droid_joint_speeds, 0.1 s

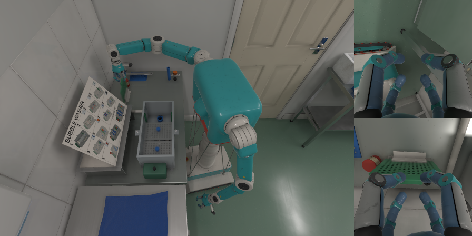R joints 79 60 -66 57 92 -94 -23, 578 -430 1001, 0 2 -100, 80 60 1, 36, tips 0 -25 123, 24 0 123, 0 25 123, -24 0 123. L joints -12 24 -33 46 -36 6 -53, 176 371 413, 45 -15 -88, 57 80 16, 40, tips 0 27 123, 26 0 123, 0 -26 123, -26 0 123. Torso joints 442. Base. Camera 394 634 1883, -12 -58 -81, -98 21 -1

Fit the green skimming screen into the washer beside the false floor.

[-0.04, 0.04, 0.01, 0.04, -0.03, 0.08, 0.05, 0.72, 0.000, 0.000, 0.000, 0.000, 0.000, 0.000, 0.000, 0.000, 0.000, 0.000, 0.000, 0.000, 0.00, 0.00, 0.00, 0.00, 0.00, 0.00, 0.00, 0.69, 0.000, 0.000, 0.000, 0.000, 0.000, 0.000, 0.000, 0.000, 0.000, 0.000, 0.000, 0.000, 0.000, 0.000, 0.000, 0.00]
